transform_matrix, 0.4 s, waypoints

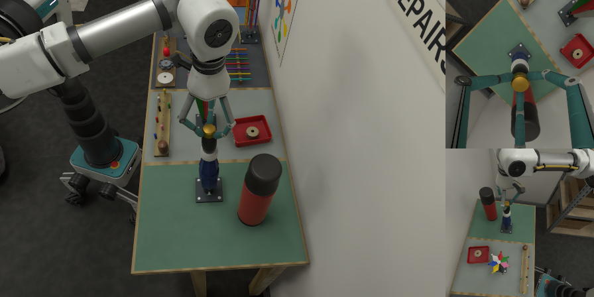R 649 -222 332, 0 0 -100, 74 67 0, 26, tips 0 -18 199, 17 10 199, -17 10 199. Base. Camera 788 -625 911, -13 53 -84, 95 30 4
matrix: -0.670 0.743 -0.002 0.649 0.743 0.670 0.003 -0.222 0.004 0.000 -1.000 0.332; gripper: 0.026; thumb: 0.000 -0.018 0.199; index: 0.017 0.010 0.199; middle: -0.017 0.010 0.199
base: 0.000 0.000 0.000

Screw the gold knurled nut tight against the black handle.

matrix: 0.291 0.957 -0.001 0.648 0.957 -0.291 0.005 -0.221 0.004 -0.002 -1.000 0.333; gripper: 0.011; thumb: 0.000 0.000 0.193; index: -0.008 -0.003 0.189; middle: 0.006 -0.003 0.189
